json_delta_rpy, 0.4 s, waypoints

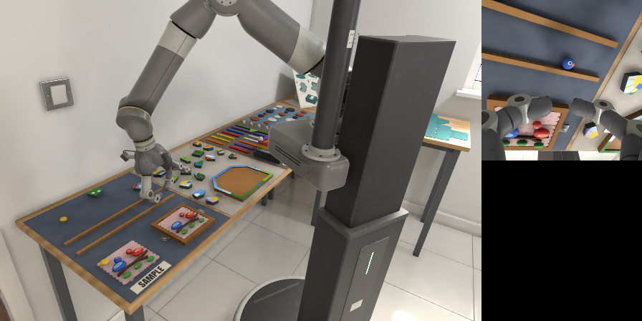R 303 450 856, -1 -22 -97, 68 -72 16, 22, tips 0 -24 158, 30 124 157, 0 21 161, -30 120 161. Base. Camera -552 644 1414, 78 -43 -45, -46 -88 4

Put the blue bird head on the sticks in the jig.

{"arm": {"position": {"x": 35.4, "y": 9.6, "z": -16.4}, "rotation": {"roll": -0.4, "pitch": 0.6, "yaw": -20.7}, "grip": 0.15, "thumb": {"thumb_x": 0.0, "thumb_y": -0.2, "thumb_z": 0.1}, "index": {"index_x": 0.0, "index_y": -0.4, "index_z": 0.2}, "middle": {"middle_x": 0.0, "middle_y": 0.1, "middle_z": -0.1}, "ring": {"ring_x": 0.0, "ring_y": 4.3, "ring_z": -4.1}}, "base": {"forward": 0.3, "left": 0.0, "turn_left": 0.0}}
